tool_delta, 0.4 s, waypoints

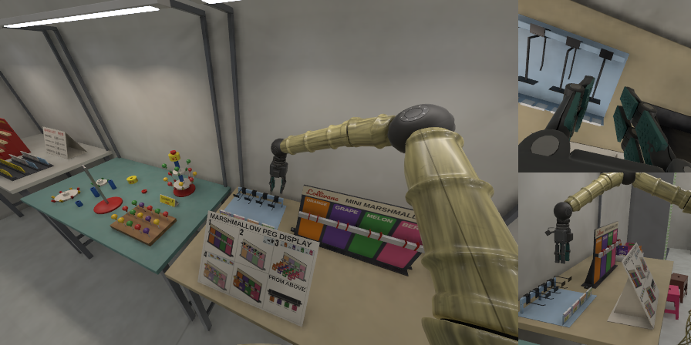R 98 574 730, 0 100 -1, 94 0 -35, 40. Base. Camera 762, 0 55 84, 100 0 0

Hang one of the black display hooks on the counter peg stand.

R506486538501501504500 B500500500
